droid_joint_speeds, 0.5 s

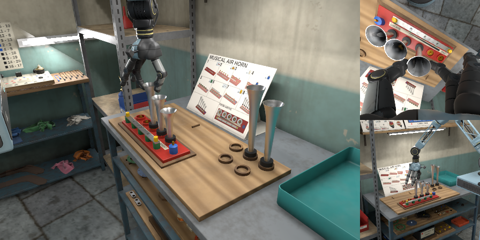R joints -10 39 22 108 -22 37 -68, 625 289 228, -1 0 -100, -39 92 0, 42, tips 0 -37 175, 30 110 169, 0 28 177, -30 112 167. Torso joints 708. Base. Camera 210 -593 523, 48 77 -42, 84 -54 -4

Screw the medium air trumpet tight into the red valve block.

[-0.37, -0.05, -0.48, -0.01, 0.49, -0.05, 1.53, 0.82, 0.000, 0.000, 0.000, 0.000, -0.024, 0.013, 0.000, -0.002, 0.000, 0.000, -0.021, 0.013, 0.000, 0.000, 0.000, 0.000]
